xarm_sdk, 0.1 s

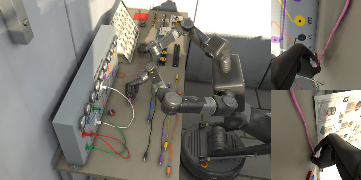R 641 -334 12, 1 -77 -64, 100 -2 5, 3, tips 14 34 124, 16 60 125, 6 43 74, -10 40 66, -21 39 59. L 645 186 34, 5 76 -64, -100 1 -6, 3, tips 14 -34 125, 16 -58 125, 7 -45 62, -10 -43 56, -22 -42 51. Base. Camera 439 1237 1182, 11 -70 -71, -99 -16 0
right.set_servo_cartesian([640.8, -334.4, 11.8, 175.8, 49.8, 85.6])
right.set_gripper_position(26)
right.move_thumb(13.7, 33.7, 124.1)
right.move_index(15.8, 59.9, 125.0)
right.move_middle(5.9, 43.3, 73.9)
right.move_ring(-9.7, 40.1, 65.5)
right.move_little(-21.5, 39.0, 59.3)
left.set_servo_cartesian([644.5, 186.2, 33.6, -175.1, 49.8, -87.0])
left.set_gripper_position(26)
left.move_thumb(13.7, -33.7, 124.5)
left.move_index(15.8, -58.1, 125.3)
left.move_middle(6.8, -45.1, 62.2)
left.move_ring(-9.9, -42.8, 56.1)
left.move_little(-21.9, -42.2, 51.0)
base.move(0.0, 0.0, 0.0)

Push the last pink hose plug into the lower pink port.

right.set_servo_cartesian([640.9, -334.4, 11.7, 175.7, 49.8, 85.5])
right.set_gripper_position(0)
right.move_thumb(15.2, 40.7, 122.1)
right.move_index(16.3, 53.9, 123.0)
right.move_middle(6.0, 43.2, 70.9)
right.move_ring(-9.7, 40.1, 63.0)
right.move_little(-20.4, 39.0, 56.7)
left.set_servo_cartesian([644.6, 186.4, 33.6, -175.1, 49.8, -87.0])
left.set_gripper_position(0)
left.move_thumb(15.4, -46.6, 120.6)
left.move_index(17.6, -45.6, 121.3)
left.move_middle(6.8, -45.2, 62.2)
left.move_ring(-10.1, -42.3, 55.7)
left.move_little(-21.6, -42.3, 51.0)
